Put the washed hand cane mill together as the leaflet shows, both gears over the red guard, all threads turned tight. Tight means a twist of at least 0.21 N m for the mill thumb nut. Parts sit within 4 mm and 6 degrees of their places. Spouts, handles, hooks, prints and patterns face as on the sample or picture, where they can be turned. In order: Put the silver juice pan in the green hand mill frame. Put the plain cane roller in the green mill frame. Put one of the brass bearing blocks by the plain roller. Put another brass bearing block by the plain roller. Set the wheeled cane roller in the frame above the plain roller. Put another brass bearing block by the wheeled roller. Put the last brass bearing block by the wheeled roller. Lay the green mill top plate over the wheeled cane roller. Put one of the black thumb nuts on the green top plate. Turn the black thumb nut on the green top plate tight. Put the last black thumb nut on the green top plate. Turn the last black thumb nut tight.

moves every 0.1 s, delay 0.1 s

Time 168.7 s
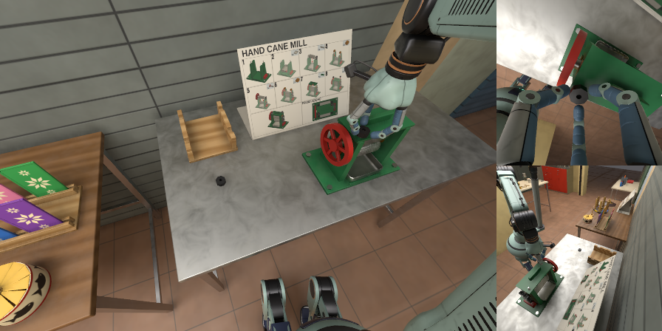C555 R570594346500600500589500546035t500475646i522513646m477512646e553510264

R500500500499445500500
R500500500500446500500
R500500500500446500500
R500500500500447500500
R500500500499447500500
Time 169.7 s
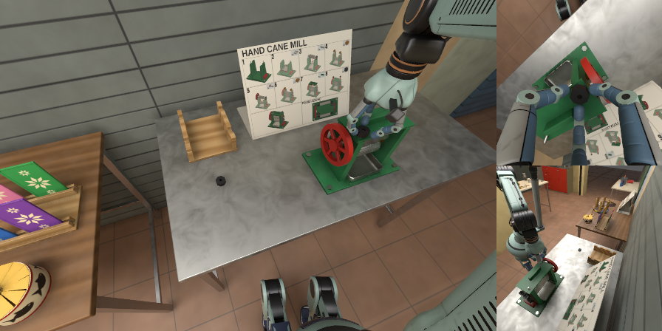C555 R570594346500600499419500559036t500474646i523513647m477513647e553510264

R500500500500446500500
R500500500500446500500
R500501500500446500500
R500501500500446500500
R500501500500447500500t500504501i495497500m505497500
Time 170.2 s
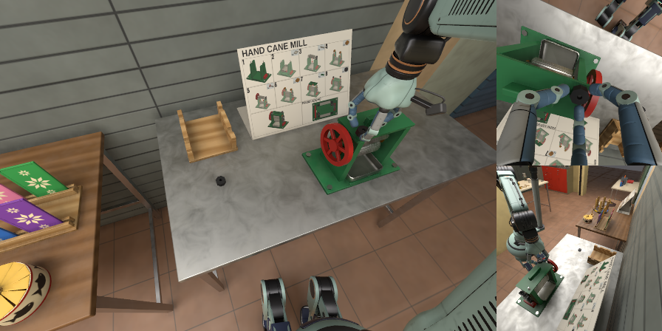C555 R570594346500600499407500463036t500474646i523513647m477513647e553510264

R500502500500446500500
R500502500500450500500t500505500i495497500m505497500
R500502499500468500500t500506499i495497499m501500499
R500501499500493500500t500506499i499499499
R500501500500520500500t500510496i487492494m515493494
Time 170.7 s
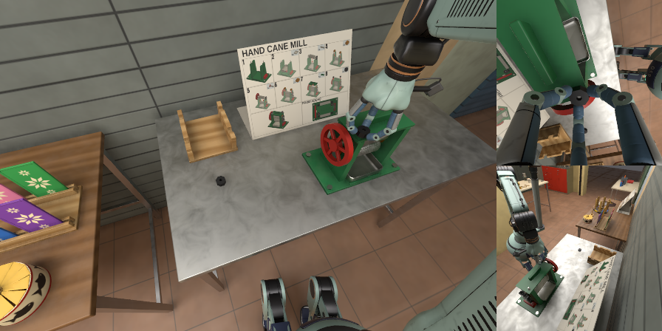C555 R570595346500600499450499414028t500479647i518511647m479511647e553510264

R500501500500542500500t500519490i476485485m527486485
R500501500500553500500t500526484i467480476m533480476
R500501500500553500500i468481476
R500500500500554500500m531480477
R500500500500553500500i469481477
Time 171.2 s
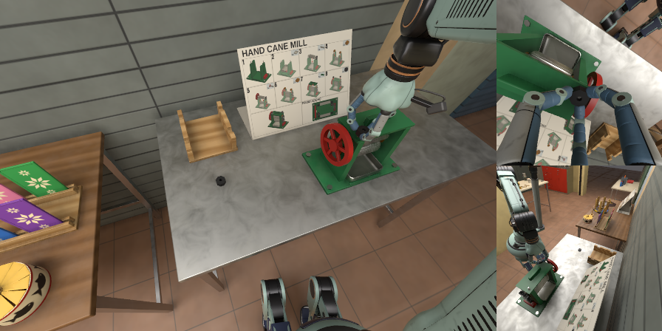C555 R570595346500600499401500487023t500481646i516511646m483511646e553510264

R500500500500553500500
R500500500500553499500
R500500500500553499500
R500500500500555500500
R501500500500554500500
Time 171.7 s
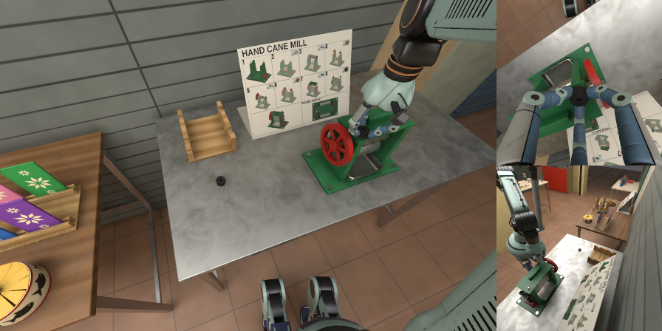C555 R570595346500600499437501577023t500481646i516511646m482511646e553510264

R501500500500553500500m530479477
R500500500500553500500
R500500500500553500500
R500500500500553500500
R501500500500554499500
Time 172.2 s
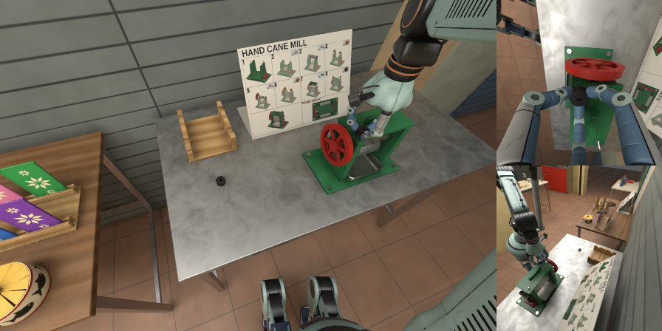C555 R570595346500600499530501595023t500480646i516511646m482510646e553510264

R501500500500555499500
R500500499500553500500
R500500499501553500500
R500500500500553500500
R500500500500554500500
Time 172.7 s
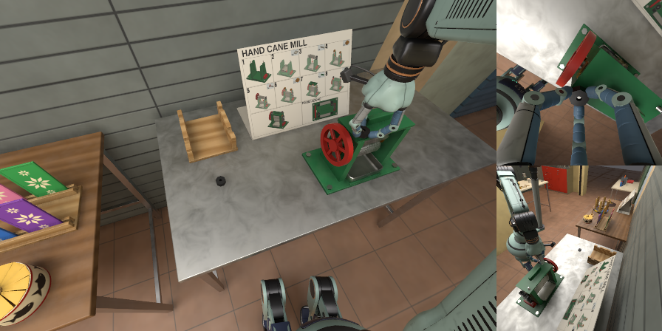C555 R570595346500600499597500524023t500480646i516511646m482510646e553510264

R500500500500554500500m530479477
R500500499500553500500
R500500499500553500500
R500500500500553499500
R500500500500554499500
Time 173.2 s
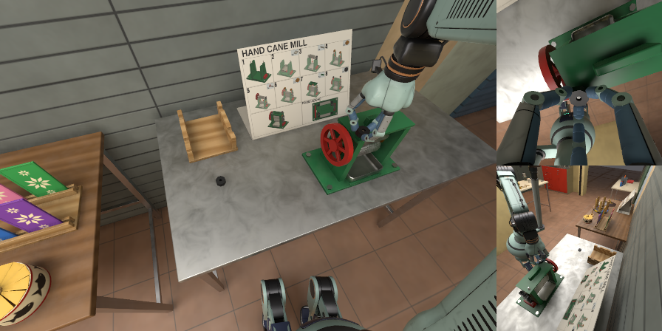C555 R570596346500600499572499430023t500480646i516511646m482509646e553510264

R500500500500553500500
R500500500500550500500t500526485i471480478
R500500500500531500500
hold
hold
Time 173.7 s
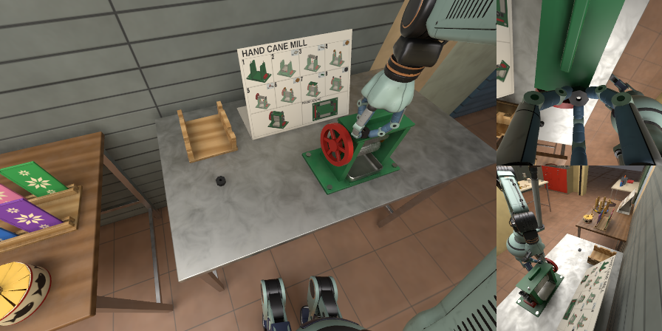C555 R570596346500600499512499401023t500480646i516511646m482509646e553510264

hold
R499500500t500514494i484489491m516488491
R499499500500497500500t500499500i499500500m501500500
R499498500500478500500t500498500i502501500m498501500
R499498501500457500500t500496500i503502500m497502500
R499498500500448500500i503501499m497502499
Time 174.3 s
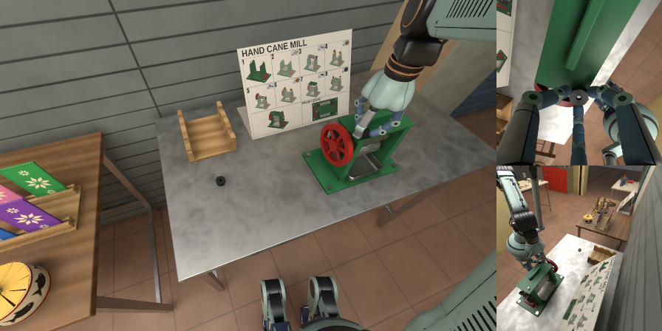C555 R570595346500600499544499410030t500477647i519514647m479510646e553510264

R500499500500448500500
R500499500500447500500m499501500
R500500500500447500500i502500500m499501500
R500500500500447500500t500499500
R500500500500447500500i502500500m500501500
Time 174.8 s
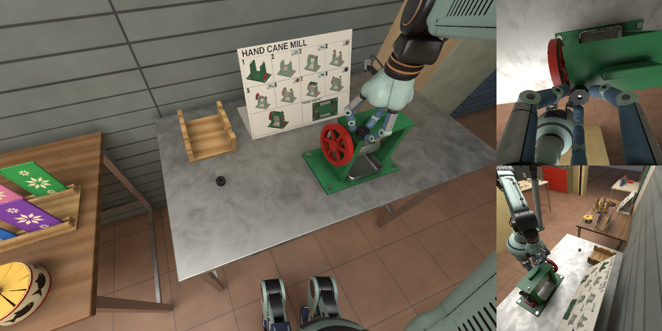C555 R570595346500600500599499489035t500475647i521514646m477512646e553510264

R500500500499447500500t500499500
R500500500499447500500
R500500500500446501500
R501500500500446501500
R501500500500446500500
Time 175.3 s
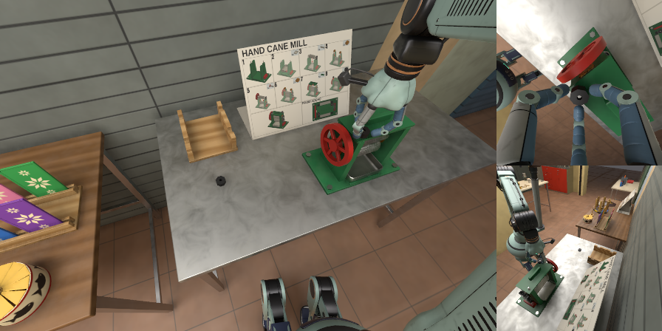C555 R570595346500600499563501578036t500474647i522514646m477513646e553510264

R500500500500447500500
R499500500500446500500
R500500500500446500500
R500500500499447500500
R500500500499447500500
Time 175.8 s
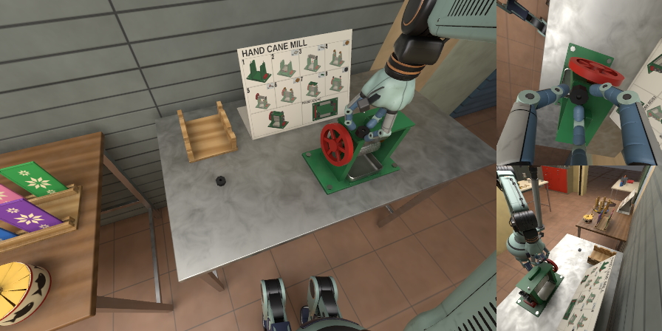C555 R570594346500600499467501595036t500474647i522514646m477513646e553510264

R500500500500447500500
R500500500500446500500
R500500500500446500500
R500500500500446500500
R500500500500447500500
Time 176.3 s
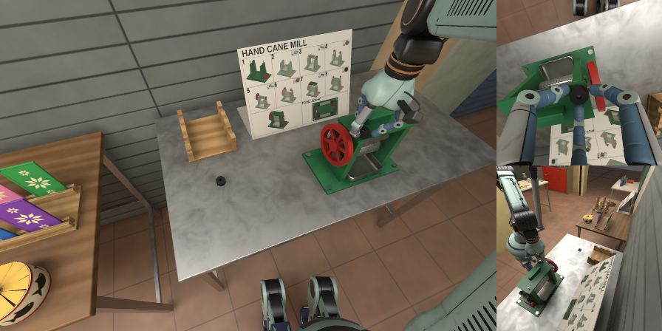C555 R570595346500600499403500523036t500474647i522514646m477513646e553510264

R500500500500447500500
R500501500500447500500
R500502500500447500500t500505500i497497500m503499500
R500502500500447500500
R500502500500450500500t500505500i497498500m503498500
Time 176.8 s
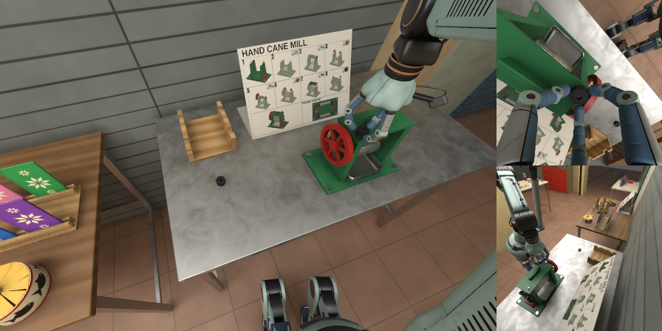C555 R570595346500600499429500430031t500477647i521512646m479512646e553510264

R500501500500469500500t500501500i496498501m503498501
R500501500500493500500i500500501m503498501
R500501500500521500500i501500500m504498500
R500501500500543500500t500506498i493495497m506497497
R500501500500552500500t500515493i481489490m516489490
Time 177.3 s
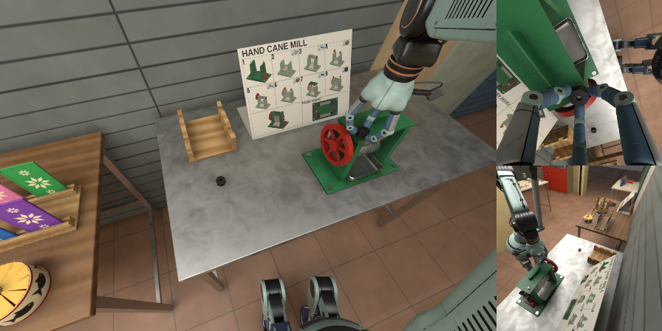C555 R570596346500600499425500434027t500478647i519511647m482512647e553510264

R500500500500553500500t500524488i472484482m526483482
R500500500500554500500t500527485i469482478m529480478
R500500500500553500500i471482478
R500500500500553500500
R500500500500554500500i472481479
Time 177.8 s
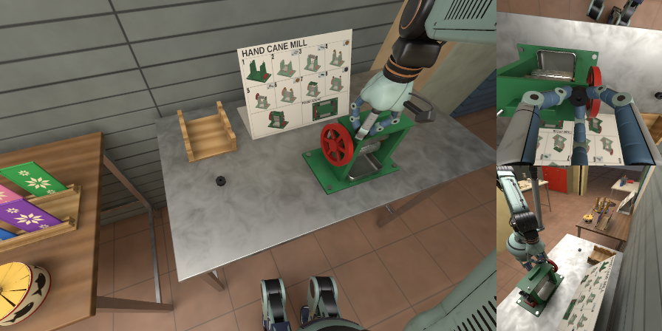C555 R570596346500600499404500529023t500480646i516511646m484511646e553510264

R500499500500553500500
R500499500500554500500
R500500499500553500500
R500500499500554500500
R500499499500554500500m528479478
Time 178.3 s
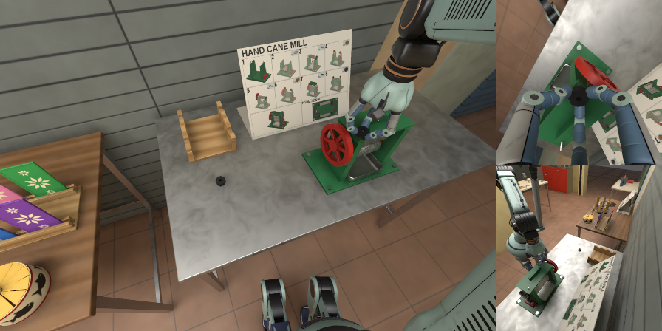C555 R570596346500600499473501596023t500480646i516511646m483511646e553510264

R500499499500554500500
R500500499500554500500
R499500499500553500500
R499499499500554500500
R499500499500553500500
